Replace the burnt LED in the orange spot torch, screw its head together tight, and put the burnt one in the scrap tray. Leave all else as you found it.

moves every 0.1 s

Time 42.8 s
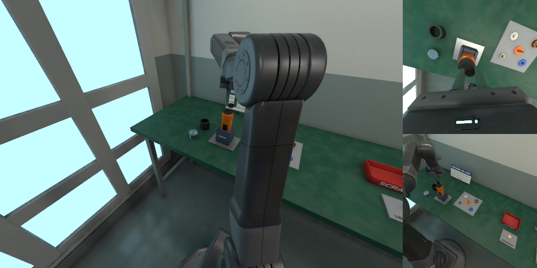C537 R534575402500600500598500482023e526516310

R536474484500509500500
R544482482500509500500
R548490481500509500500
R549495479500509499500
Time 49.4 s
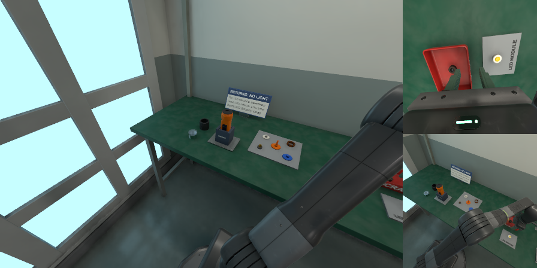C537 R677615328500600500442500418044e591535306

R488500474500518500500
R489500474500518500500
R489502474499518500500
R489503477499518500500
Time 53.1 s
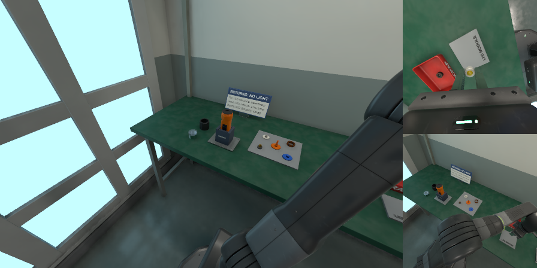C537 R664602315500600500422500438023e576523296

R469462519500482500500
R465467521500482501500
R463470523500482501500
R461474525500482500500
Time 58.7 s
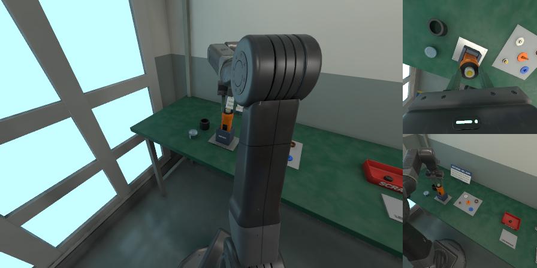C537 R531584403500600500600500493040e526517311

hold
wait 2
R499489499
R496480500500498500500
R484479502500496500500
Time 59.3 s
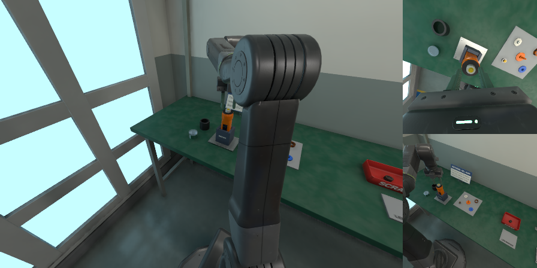C537 R529578404500600500600500495040e525517311

R471484506500496500526
R458492509500496500500
R451501511500496501500
R450511511500496501500
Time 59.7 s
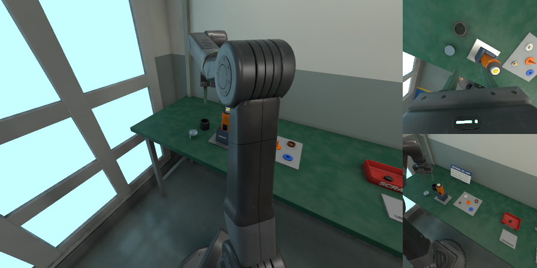C537 R510577408500600500600500501063e520518315

R454521511500497500500
R461531509500497500500
R468539507500496501500
R477545504501496501500
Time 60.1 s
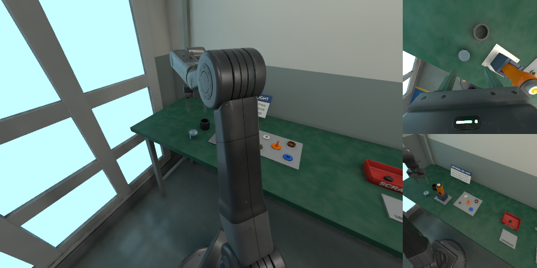C537 R494592413500600499600500507066e513522322

R484549503501496500500
R490549502500497500500
R494546501500497501500
R498534499501496501500
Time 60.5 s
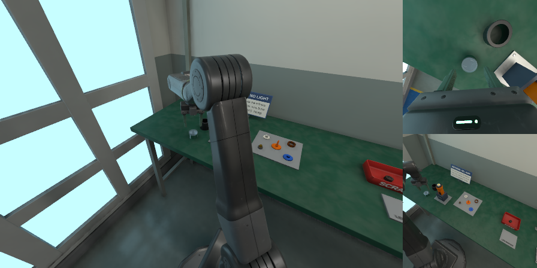C537 R489613414500600500599500512066e509526327

R500521499501496500500
R500509499
hold
hold
hold
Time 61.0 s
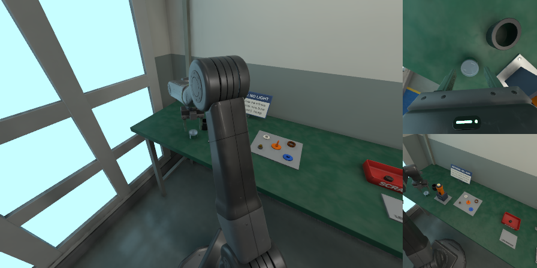C537 R489617413500600500599500515066e508527328

R501503499
R501507499
hold
R500501499
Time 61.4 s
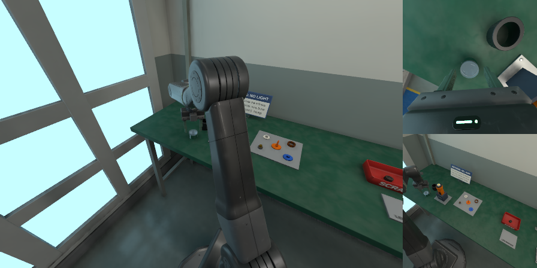C537 R489619413500600500599500515066e508527329

hold
hold
R501508499
R500517500
R500519500
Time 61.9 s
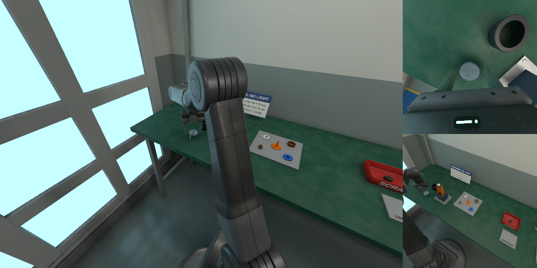C537 R489623414500600500599500515066e507528330

R500515499
R501507498
hold
hold
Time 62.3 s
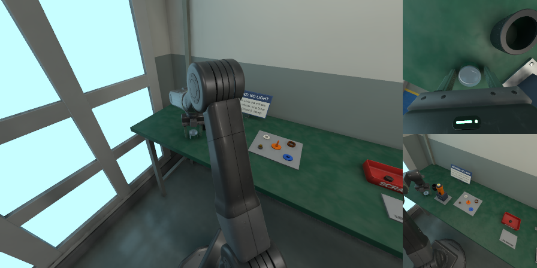C537 R489627413500600500599500515066e507529331

R500499500500500500474
hold
R500500499
hold
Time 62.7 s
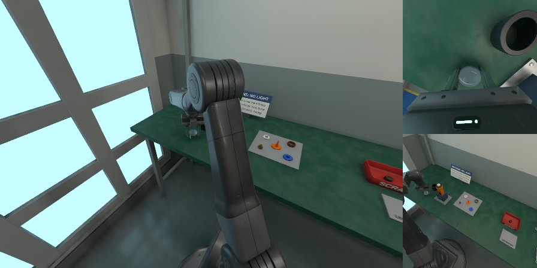C537 R489627414500600500599500515047e507529331

hold
hold
hold
R501500499500500500490
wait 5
R500490499500501500500
R501478499500503500500
R502464499500503500500
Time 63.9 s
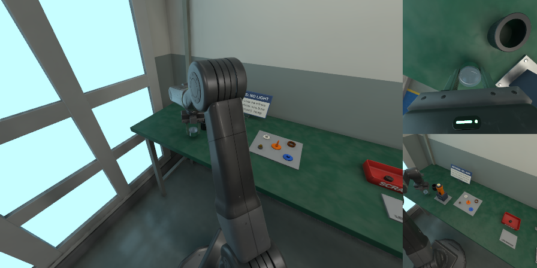C537 R489621413500600500599500512047e507528330

R503454499500503500500
R505449497500503500500
R508447497500503500500
R513448496500504500500
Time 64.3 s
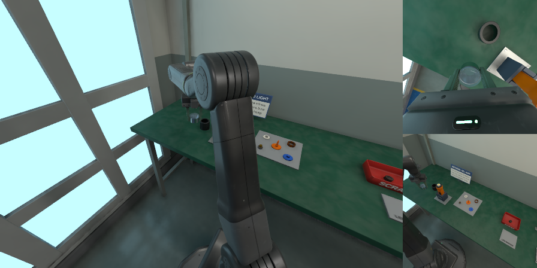C537 R492598413500600500600500507047e510524324

R518449495500504500500
R525453494500503500500
R531457492500503500500
R538464490500503500500
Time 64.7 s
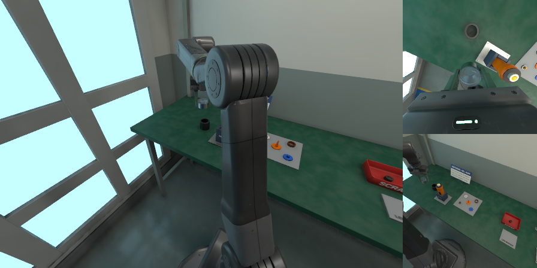C537 R504579410500600500600500502047e516520319

R543473488500503500500
R548483488500503500500
R549491488500503500500
R542501489500504499500
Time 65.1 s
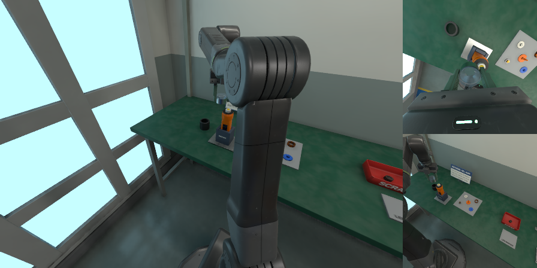C537 R524572405499600500600501497047e523517313

R531508492500504499500
R516513495500503500500
R505514498500503500500
R501509499
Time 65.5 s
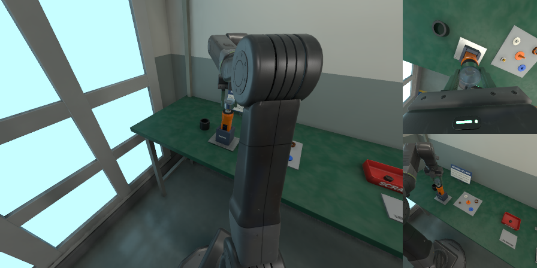C537 R530578404500600500600500492047e526516311

hold
hold
hold
R500504499
R500509499
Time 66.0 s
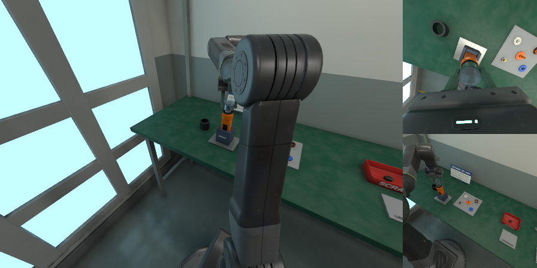C537 R530580404500600500600500492047e526516311

R500510499
R500509498
hold
hold
hold
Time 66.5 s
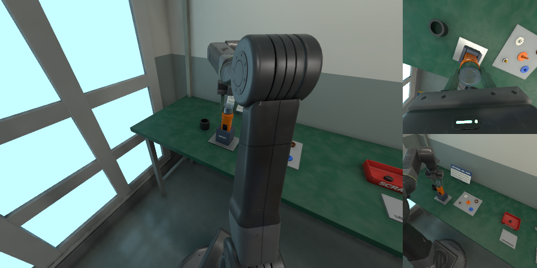C537 R530583403500600500600500492047e526516311

R501500499500500500517
hold
hold
R500500499
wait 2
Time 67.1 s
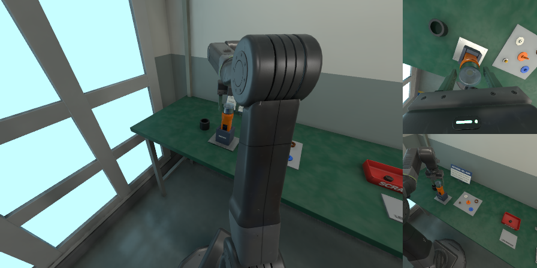C537 R530583403500600500600500492064e526516311

hold
hold
R501490499
R500480499500499500500
R499476501
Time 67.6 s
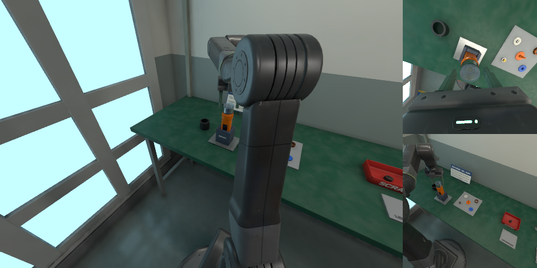C537 R530578403500600500600500493064e526516311

R496477505500499500512
R488484515500498500500
R479492525
R472501532500499500500
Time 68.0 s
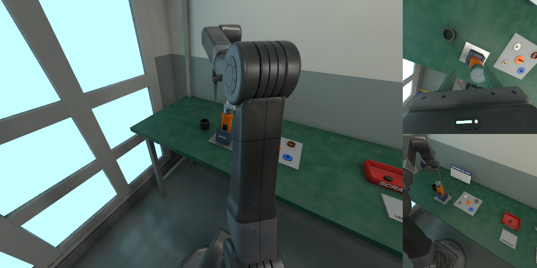C537 R523572412500600500600500495074e523519318

R470508535500499500500
R471517534
R474524532500499500500
R478532526
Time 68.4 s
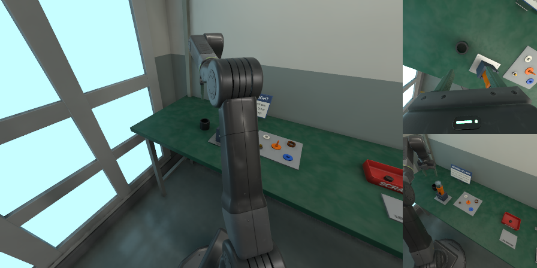C537 R511581427501600499600499497076e517528334

R483539521501499501500
R487543514501498501500
R490545510
R494544506
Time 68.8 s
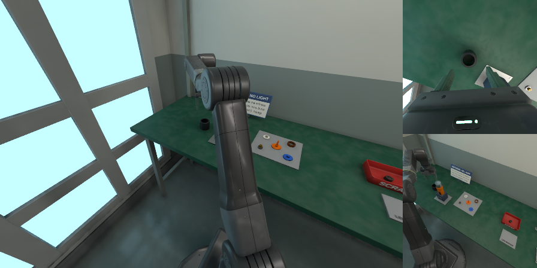C537 R506601434500600500600500499076e513534341

R498541503500499500500
R500529500
R500518499501499500500
R500507499501499500500
